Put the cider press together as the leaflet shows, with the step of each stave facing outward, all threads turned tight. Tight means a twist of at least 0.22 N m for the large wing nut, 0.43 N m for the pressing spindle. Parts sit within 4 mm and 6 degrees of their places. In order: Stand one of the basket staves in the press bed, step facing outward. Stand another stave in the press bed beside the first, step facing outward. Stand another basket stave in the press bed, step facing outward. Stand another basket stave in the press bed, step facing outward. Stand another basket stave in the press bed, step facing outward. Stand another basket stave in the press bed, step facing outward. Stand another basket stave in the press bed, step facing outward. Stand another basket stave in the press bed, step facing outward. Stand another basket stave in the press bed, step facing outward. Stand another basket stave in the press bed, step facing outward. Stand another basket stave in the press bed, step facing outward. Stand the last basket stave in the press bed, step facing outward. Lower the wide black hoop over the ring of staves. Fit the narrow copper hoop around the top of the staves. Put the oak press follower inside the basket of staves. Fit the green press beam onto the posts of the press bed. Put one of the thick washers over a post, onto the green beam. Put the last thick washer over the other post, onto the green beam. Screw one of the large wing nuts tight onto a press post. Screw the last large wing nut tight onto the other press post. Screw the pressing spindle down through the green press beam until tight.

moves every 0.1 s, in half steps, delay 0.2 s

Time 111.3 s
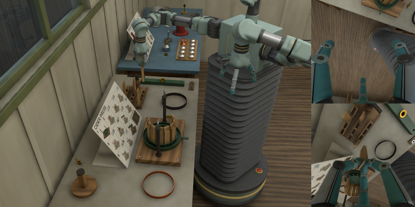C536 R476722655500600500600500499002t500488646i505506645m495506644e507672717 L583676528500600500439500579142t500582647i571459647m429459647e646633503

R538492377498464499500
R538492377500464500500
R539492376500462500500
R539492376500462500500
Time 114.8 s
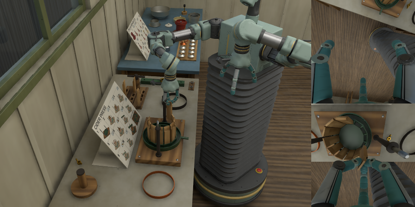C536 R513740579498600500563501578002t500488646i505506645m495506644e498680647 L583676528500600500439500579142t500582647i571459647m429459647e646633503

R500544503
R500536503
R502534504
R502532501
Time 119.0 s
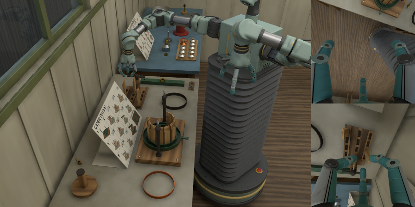C536 R449743666491599504410490542035t500474646i522513646m478513646e504670712 L583675528500600500439500579142t500582647i571459647m429459647e646633503

R473574542502472504500
R490556518
hold
hold
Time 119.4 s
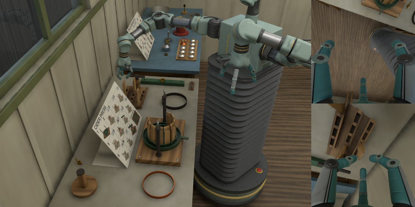C536 R441756677488599502402488519036t500474646i522513646m478513646e505675713 L582675528500600500439500579142t500582647i571459647m429459647e646633503

R503496500499500502500
hold
hold
R504510498t500504500i497498500m503499500
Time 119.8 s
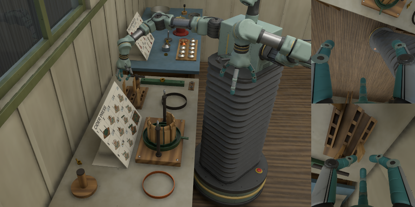C536 R441758677488599502402488518036t500474646i522513646m478513646e504677713 L583675528500600500439500579142t500582647i571459647m429459647e646633503

R503524495t500505500m503498500
R503534495t500505500i496498500m503498500
R504534498t500505500i496498500m503498500
R503522500500500500500t500505500i496498500m503498500
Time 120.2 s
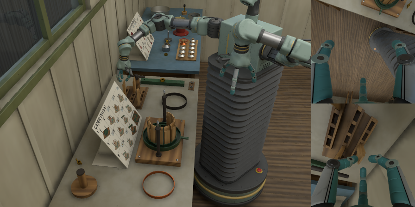C536 R441761677488599502402488518029t500478646i520511646m480512646e504678713 L582675528500600500439500579142t500582647i571459647m429459647e646633503

R504510501t500505500i496498500m503498500
Rt500505500i496498500m504498500
Rt500505500i496498500
Rt500505500i496498500m504498500
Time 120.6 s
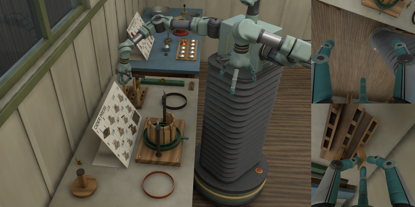C536 R441765677488599502402488518019t500484647i516509646m483509646e504680711 L582675528500600500439500579142t500582647i571459647m429459647e646633503

Rt500500499i496497500m504498500
R503496500t500499500i501500500m504497500
Rm504497500
Rm504497500
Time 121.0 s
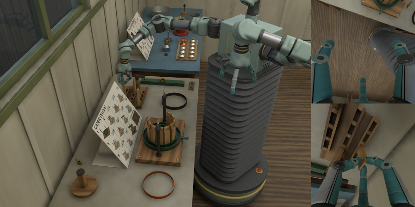C536 R441765677488599502402488518013t500486647i512508647m487508647e504680711 L583675528500600500439500579142t500582647i571459647m429459647e646633503

Rt500501499i499499499m501499499
Rt500511495i487492494m511493493
Rt500520489i476486485m522487484
Rt500526484i472483478m527483477
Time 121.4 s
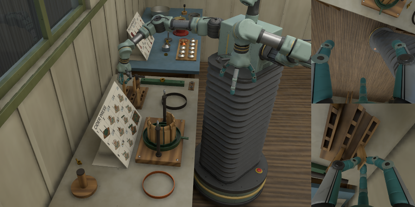C536 R441765677488599502402488518012t500486647i513508646m490507647e504680711 L582675528500600500439500579142t500582647i571459647m429459647e646633503

Rm524483478
hold
R504494498m524483479
hold
R502494497
hold
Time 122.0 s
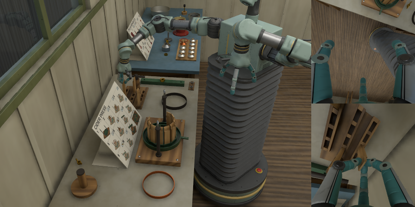C536 R441765677488599502402488518003t500488646i506506644m495506644e504680711 L582675528500600500439500579142t500582647i571459647m429459647e646633503

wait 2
R503460500
R503424500
R503386500
R504370501
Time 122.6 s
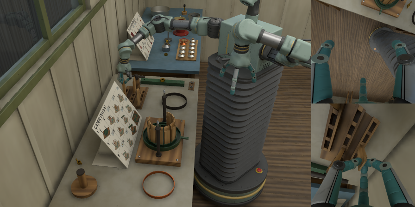C536 R441764676488599502402488518003t500488646i506506644m495506644e504679711 L582676528500600500439500579142t500582647i571459647m429459647e646633503

R506362499
R507362493501504498500
R520374472501512498500
R534390445500524497500
